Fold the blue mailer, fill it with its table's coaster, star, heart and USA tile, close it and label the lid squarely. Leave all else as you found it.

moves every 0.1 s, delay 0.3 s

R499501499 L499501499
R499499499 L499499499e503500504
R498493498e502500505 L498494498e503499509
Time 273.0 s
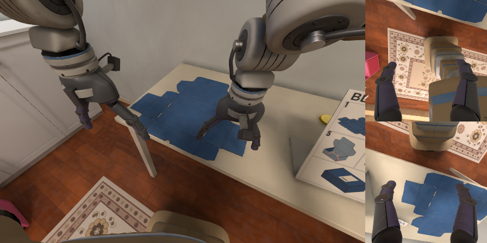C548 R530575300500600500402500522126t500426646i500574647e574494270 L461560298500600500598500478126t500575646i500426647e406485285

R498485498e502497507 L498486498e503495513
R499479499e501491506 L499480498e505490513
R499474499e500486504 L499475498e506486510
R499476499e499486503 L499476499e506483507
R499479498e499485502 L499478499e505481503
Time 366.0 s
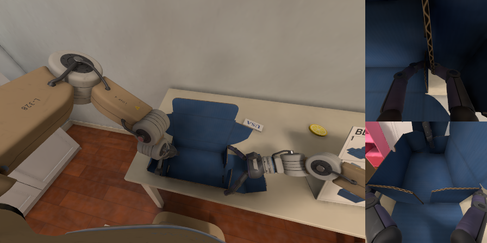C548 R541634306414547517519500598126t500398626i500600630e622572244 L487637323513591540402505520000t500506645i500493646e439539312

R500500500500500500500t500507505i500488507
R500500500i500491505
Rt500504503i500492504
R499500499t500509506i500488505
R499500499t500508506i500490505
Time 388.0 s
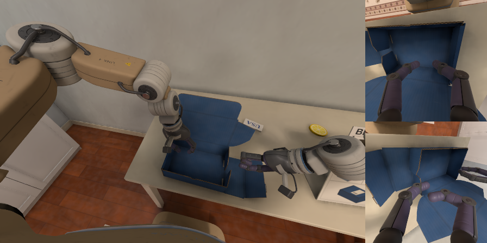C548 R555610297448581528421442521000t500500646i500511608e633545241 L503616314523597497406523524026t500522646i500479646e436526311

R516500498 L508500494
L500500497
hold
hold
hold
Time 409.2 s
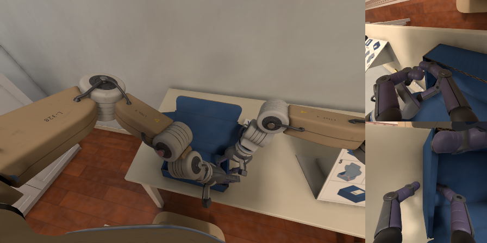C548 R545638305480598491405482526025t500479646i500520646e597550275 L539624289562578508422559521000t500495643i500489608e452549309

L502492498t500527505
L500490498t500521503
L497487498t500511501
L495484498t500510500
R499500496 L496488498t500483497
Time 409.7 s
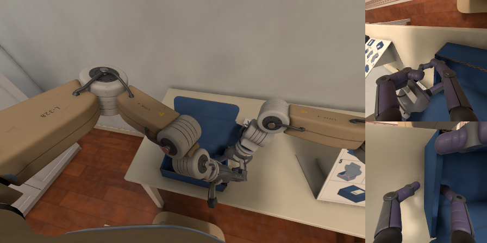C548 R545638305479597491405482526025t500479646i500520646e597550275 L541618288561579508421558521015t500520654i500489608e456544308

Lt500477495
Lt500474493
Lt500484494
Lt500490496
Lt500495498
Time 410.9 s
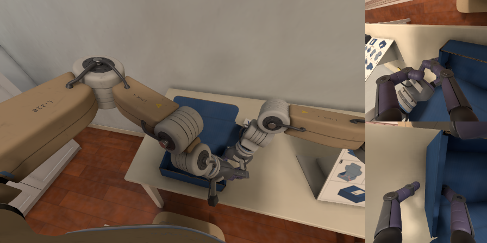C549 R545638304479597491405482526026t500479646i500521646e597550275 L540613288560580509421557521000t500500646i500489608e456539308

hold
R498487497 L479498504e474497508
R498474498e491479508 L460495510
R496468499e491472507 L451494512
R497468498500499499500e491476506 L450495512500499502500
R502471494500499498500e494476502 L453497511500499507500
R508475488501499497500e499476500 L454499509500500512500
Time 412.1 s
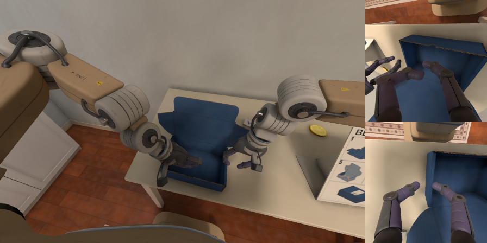C549 R549618300485599496404486524026t500479646i500521646e602532274 L503611298546589509412543521000t500500646i500489608e428529312

R520492475504499493500e506485493 L453500509500500519500
R520493475504500493500e506489493 L453501508500500519500
R519494476504500494500e505489493 L455501507500500518500
R511496484502500496500 L472501504500500511500
L491500500500500505500
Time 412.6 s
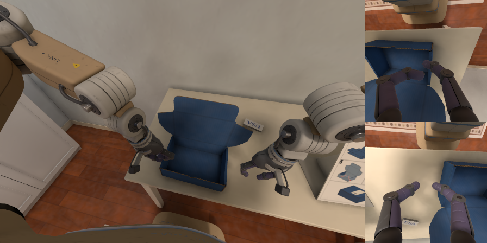C548 R561613289497600504403496522026t500479646i500521646e608522268 L477611304515599508403513521000t500500646i500489608e421518309

hold
L501500498
L500500497500500500500
L500500497
hold
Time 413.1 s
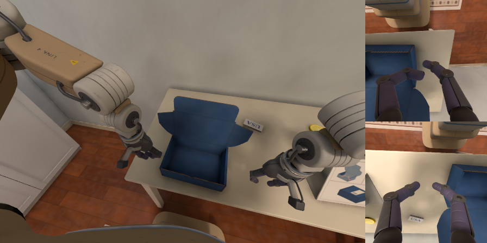C548 R565612284501600507402500522026t500479646i500521646e609517266 L467612306501600507402500522000t500500646i500489608e420515308

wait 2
R498500497 L501501497
hold
R498500497
R498500497 L501500497
hold
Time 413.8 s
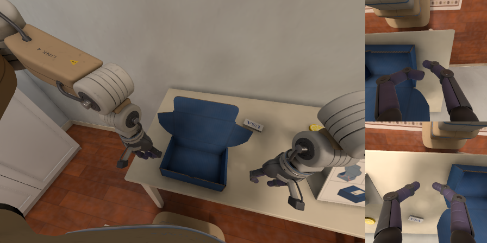C548 R565612284501600507402500522026t500479646i500521646e609517266 L467612306502600507402500522000t500500646i500489608e420516308

hold
Lt500503501i500499504
Lt500521506i500491521
Lt500546507i500467537
Lt500559501i500451533
Lt500551493i500449515
Lt500530492
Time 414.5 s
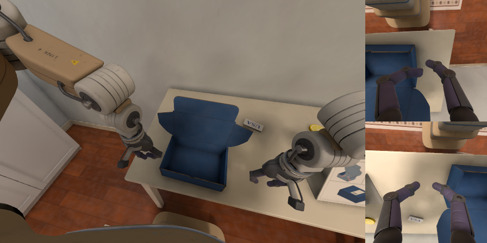C548 R565612284501600507402500522026t500479646i500521646e609517266 L468612306502600507402500522013t500513651i500484623e421516308

Lt500513495i500485498
hold
Lt500502500
Lt500501500i500499500
B500497503
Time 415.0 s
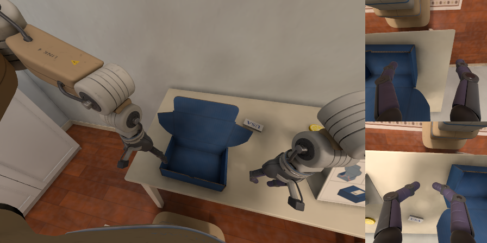C548 R565612284501600507402500522026t500479646i500521646e609517266 L468612306502600507402500522126t500574646i500427647e421516308

B500488512
B499476525
B499464538
B500454549
B500444559
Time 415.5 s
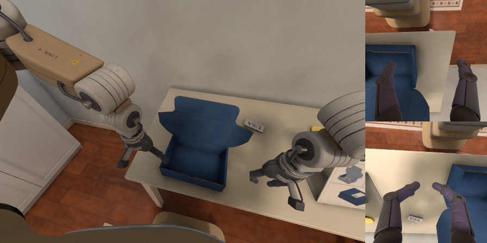C549 R566612284502600507402500522026t500479646i500521646e610517265 L468612306502600507402500522126t500575646i500426647e421516309

B499439565
B499437568
B500436568
B501438564
B502444557
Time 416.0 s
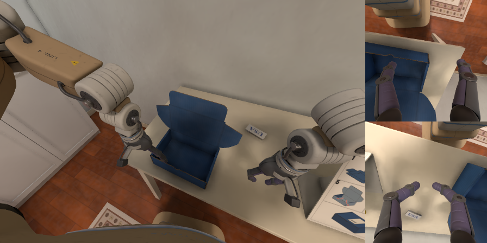C548 R562613287501600507402499522026t500479646i500521646e601518269 L465612308501600507402499522126t500575646i500426647e413517315

B502451549
B501460540
B500472528
B500485515
hold
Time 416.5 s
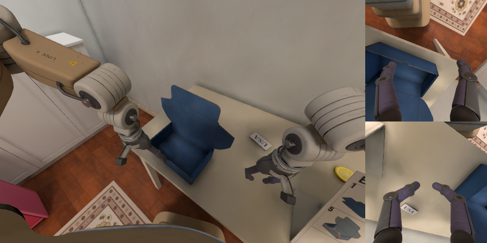C548 R561613288501600507402500522026t500479646i500521646e600518271 L464612309501600507402500522126t500575646i500426647e411518314

hold
hold
hold
L500501499
R498500499
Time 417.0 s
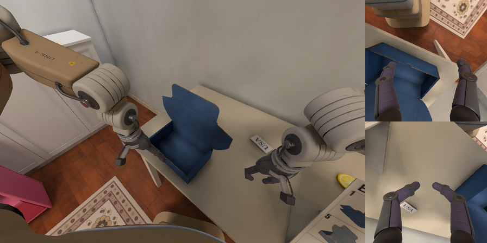C548 R561612287502600507402500522026t500479646i500521646e602518272 L464612309502600507402500522126t500575646i500426647e413518311

hold
hold
hold
R502501500500501500500t500498500i500502500 L499501498
R521505509501506499500t500486500i500514500
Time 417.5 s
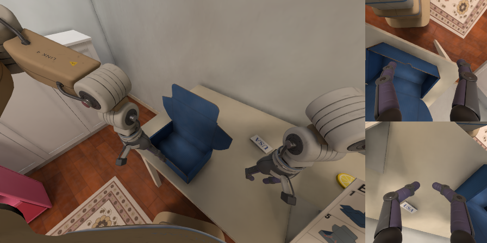C548 R561612287501600507402500522026t500479646i500521646e602518272 L464612309501600507402500522126t500575646i500426647e413518312

R541509519501511499500t500475500i500525500
R551511523501512499500t500466500i500534500
R553511523501510499500t500474500i500530500
R554511521501504499500t500483500
R554511518500497499500e523511478
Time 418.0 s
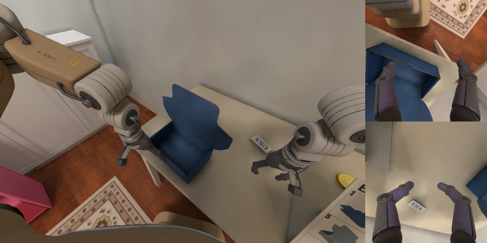C548 R574615293503600507405500532062t500460646i500538647e609520268 L465612309501600507402500522126t500575646i500426647e414518312

R554510511500493499500e519507479
R555509505500493499500
R554508497501498499500
R553506492502504499500
R552505489503508498500e515516479
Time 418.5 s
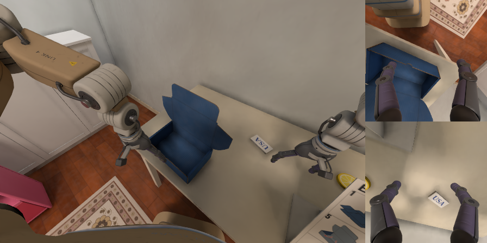C548 R604621303503600506405501532109t500437646i500562647e621525257 L464612309502600507402500522126t500575646i500426647e413518312

R550504487503510498500
R549505486502511498500
R550504486502512498500
R548504486503512499500
R548504485503512499500
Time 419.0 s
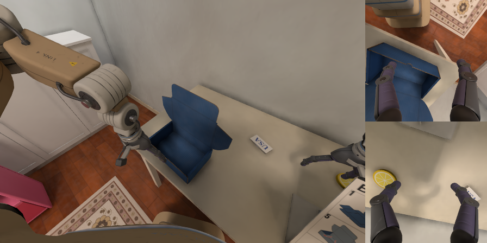C548 R633624299505599510409501541109t500437646i500562647e630530243 L464612309502600507402500522126t500575646i500426647e413518312

R548504485503513498500
R544503486502512498500
R526502490501507499500
R506500495501503499500
hold
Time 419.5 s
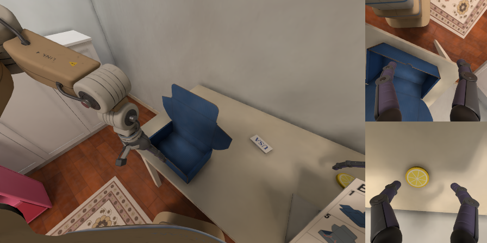C548 R661627293509599513421500561109t500437646i500562647e633533235 L464612309502600507402500522126t500575646i500426647e412518312

hold
hold
hold
R497514500t500505500i500496500
R499527503499500500500
R499530502t500504500i500496500
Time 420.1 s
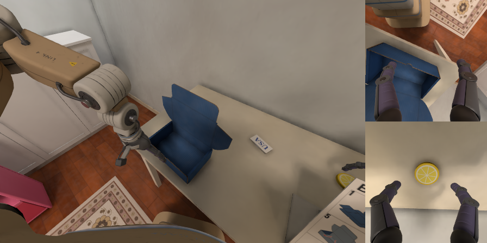C548 R667627292511598513423500564109t500437646i500562647e634534235 L464612309502600507402500522126t500575646i500426647e412518312

R497526500t500502500i500496500
R495522497t500502500i500496500
R495519495t500497500i500496500
R495511495i500495500
Ri500495500
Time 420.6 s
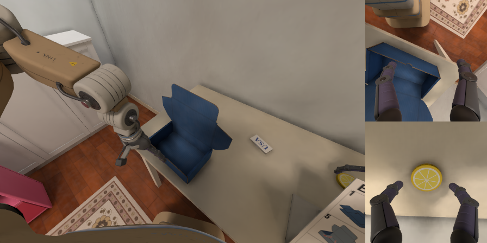C548 R668639294511599512423500564100t500442646i500558647e631541242 L464612309501600507402500522126t500575646i500426647e412518312

Ri500495500
Ri500495500
Ri500495500
Ri500494500
Ri500494501
Ri500494501
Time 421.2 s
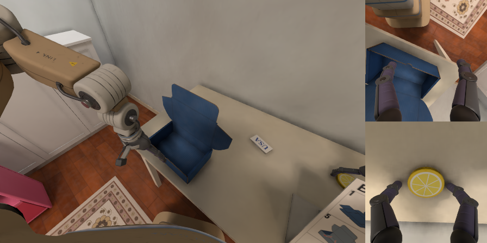C548 R668644294511599513423500564096t500439646i500552646e630545243 L464612309501600507402500522126t500575646i500426647e413518312

Ri500495500
Ri500495500
Ri500495500
Ri500495500
Ri500495500
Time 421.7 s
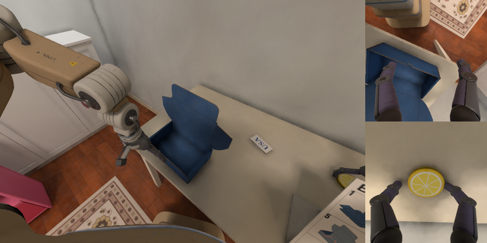C548 R668644294511599513423500564090t500439646i500546647e630545243 L464612309501600507402500522126t500575646i500426647e413518312

Ri500495500
Ri500495500
Ri500495500
Ri500495500
Ri500495500
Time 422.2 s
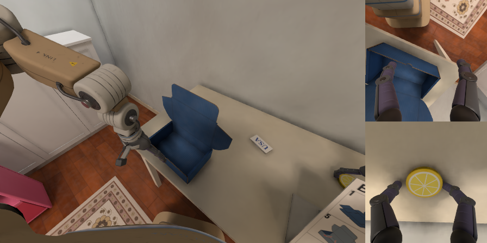C548 R668644294511599513423500564087t500439646i500542646e630545243 L464612309501600507402500522126t500575646i500426647e413518312

Ri500495500
Ri500499500
Rt500513500i500493499
Rt500520500i500483497
Rt500525499i500474494
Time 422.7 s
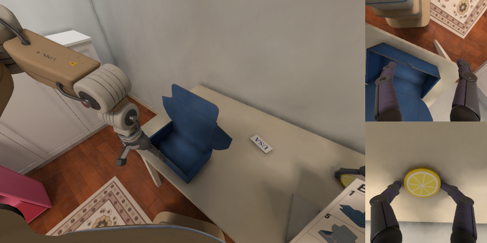C548 R668644294511599513423500564083t500439646i500538646e630545243 L464612309501600507402500522126t500575646i500426647e413518312

Rt500521499i500472494
Rt500522499i500470493
hold
Ri500471493
R494497495
R494485495
R492472496
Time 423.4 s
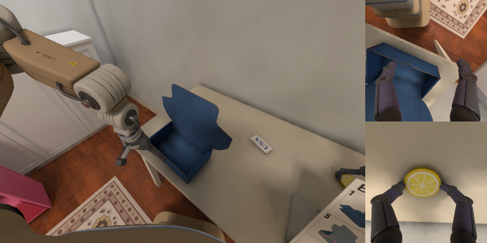C548 R668644294511599513423500564072t500448646i500536646e630545243 L464612309501600507402500522126t500575646i500426647e413518312

R479466498
R464468501499500502500
R449478503
R439487506499500502500
R437491507499500502500
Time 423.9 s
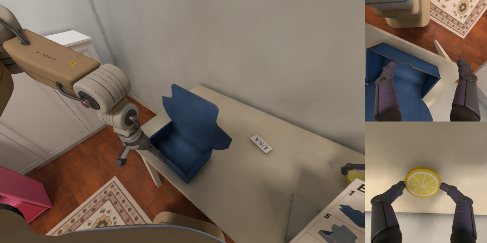C548 R664632295512598513423500564072t500448646i500536646e632539239 L464612309501600507402500522126t500575646i500426647e412518312

R435491507e493497518
R435492507500500503500e492496520
R435492507
R434492506499499502500
R435494502498498502500
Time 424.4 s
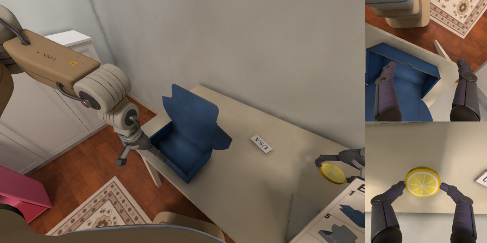C548 R634625299510599514423499564072t500448646i500536646e632534239 L464612309501600507402500522126t500575646i500426647e413518312

R434494499498496502500e484498527
R435495495497494501500e480495529
R437497489496492500500e477493529
R438497485496489500500e475492527
R439495481496485500500e474489524
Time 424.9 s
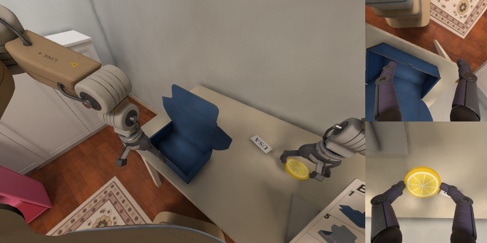C548 R601621301507599513420498560072t500448646i500536646e625531252 L464613309501600507402500522126t500575646i500426647e413518312

R442491480497482500500e476486519
R447485479497479501500e481486512
R453482479497478502500e487488506
R471487487498486502500
hold
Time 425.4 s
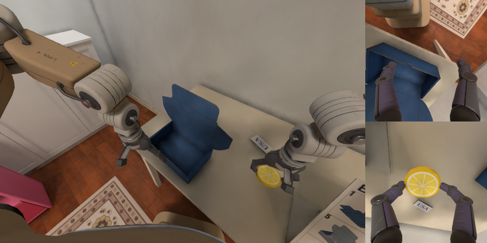C548 R570617293505599509407502537072t500448646i500536646e608524269 L464612309501600507402500522126t500575646i500426647e413518312

hold
hold
hold
B502507495
B505518486
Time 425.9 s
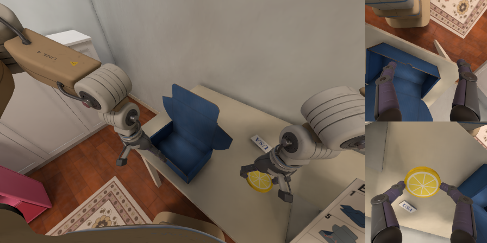C548 R561613289502600507402500521072t500448646i500536646e601519273 L464612309501600507402500522126t500575646i500426647e414518312

B509530476
B512541468
B515551461
B517556457
B518559454
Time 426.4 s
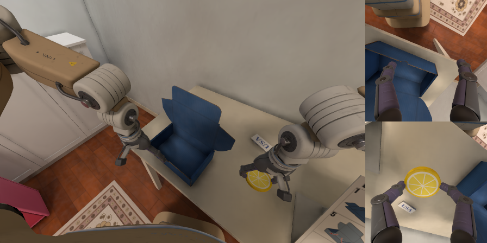C548 R560613289502600507402500521072t500448646i500536646e601519274 L464612309501600507402500522126t500575646i500426647e413518310

B518559454
B518558455
B516553460
B512544467
B509535474
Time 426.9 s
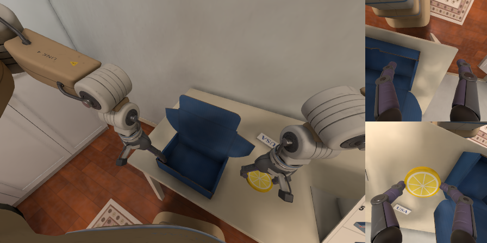C548 R561613288502600507402500521072t500448646i500536646e604519272 L465612308502600507402500522126t500575646i500426647e416518308

B506521483
hold
hold
hold
hold
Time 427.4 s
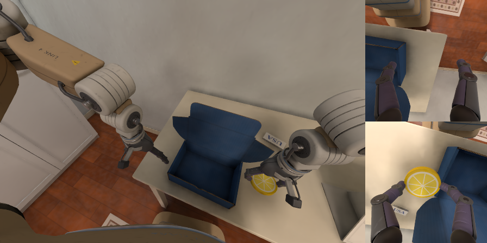C549 R565612285502600507402501521072t500448646i500536646e610518266 L468612305502600507402500522126t500575646i500426647e422516307

R496500498
L499500497
hold
hold
hold
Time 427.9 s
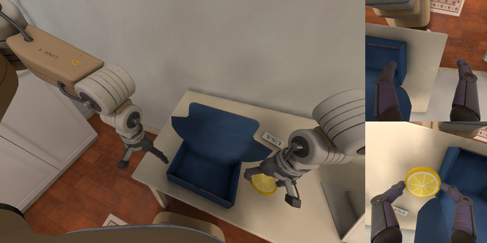C549 R564612285502600507402500521072t500448646i500536646e608518267 L468612306502600507402500522126t500575646i500426647e421516308

hold
R479502508502501500500 L499500498
R459505519504501499500
R450506523504502498500
R449506523505502499500
R451507522505502500500
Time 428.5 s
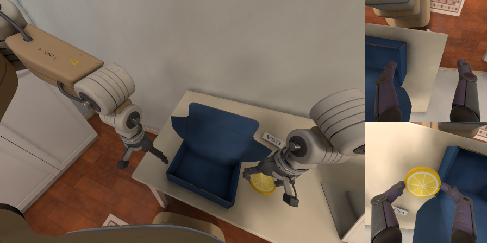C548 R561612287502600508402500522072t500448646i500536646e605518269 L467611306501600507402500522126t500575646i500426647e420516308

R455512520505501500500e454513512 L501500496
R468527514504501500500
R484543506
R496549500
R501548498
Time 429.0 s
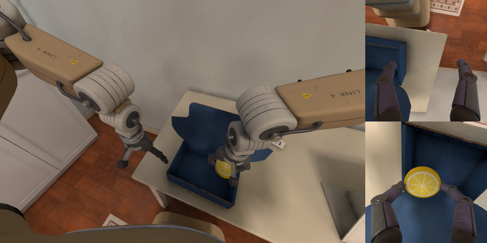C549 R536617300504599515403501525072t500448646i500536646e578522280 L467611306502600507402500522126t500575646i500426647e421515308

R502536497
R501523497
R501511497
hold
hold
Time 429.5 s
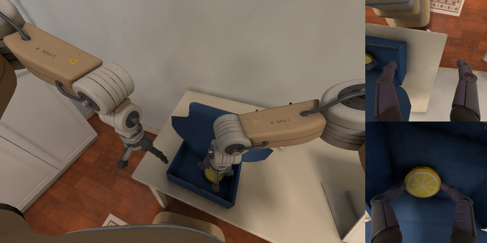C549 R532639303504599516403500525072t500448646i500536646e571539282 L467611305502600507402500522126t500575646i500426647e421515308

hold
hold
R501500497
R502500497
hold
hold
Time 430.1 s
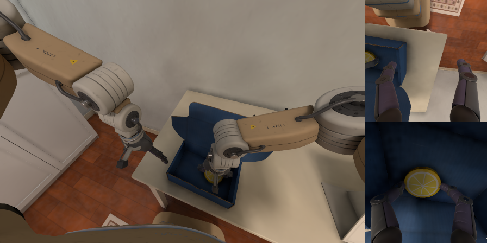C549 R532642303504598517403500525072t500448646i500536646e571541282 L467611306502600507402500522126t500575646i500426647e421515308

hold
R501499497t500511500i500485497
Rt500499500i500499500
R500498497t500498500i500502500
R500494497t500496500i500504500
R500477497t500492500i500516500e503483500
R501458497t500492500i500517500
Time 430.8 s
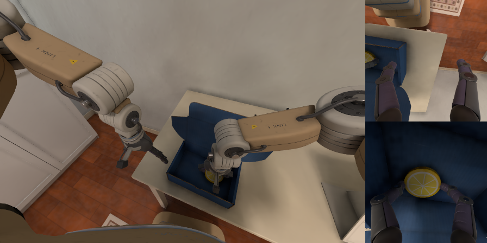C549 R532641303504598517403500525073t500447646i500537646e572541282 L467611306502600507402500522126t500575646i500426647e421515308

R501448497t500499500i500512500
R500450497t500505500
R500468497t500506500
hold
hold
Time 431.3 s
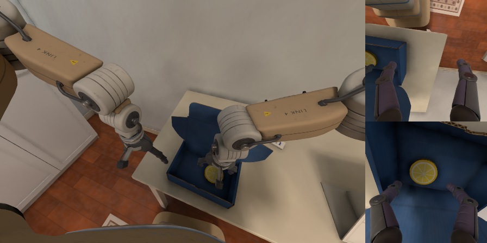C549 R532626303504598518403499525098t500439646i500553647e574530281 L467612306502600507402500522126t500575646i500426647e421515308

hold
hold
R500500496
R511497491499500500500t500488500i500513500
R531491481498500500500t500484500i500518500
